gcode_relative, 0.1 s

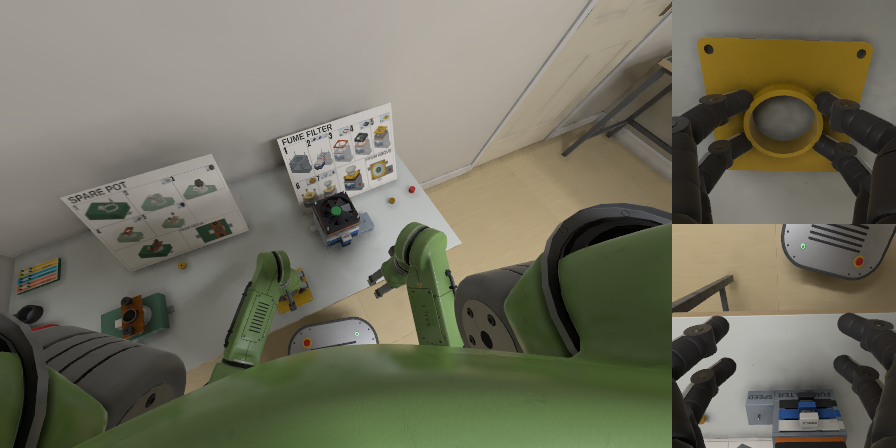R 232 -190 179, 1 0 -100, -26 97 0, 79, tips 18 -48 147, 18 47 146, -18 48 147, -18 -48 147. L 291 110 19, 0 0 -100, -25 97 0, 43, tips 18 29 147, 18 -30 146, -18 -31 147, -18 31 147. Base. Camera 92 -11 856, 44 -7 -89, -17 -99 0

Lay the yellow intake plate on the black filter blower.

T1 G91 G1 X0.0 Y0.0 Z0.0 A0.0 B0.0 C0.0 S79.6
T2 G91 G1 X-0.2 Y-0.1 Z1.9 A0.0 B0.0 C0.0 S24.9
T2 M100 (thumb) 0.1 -8.4 -4.6
T2 M100 (index) 0.0 10.5 -7.6
T2 M100 (middle) 0.0 10.5 -8.1
T2 M100 (ring) 0.0 -10.8 -7.7
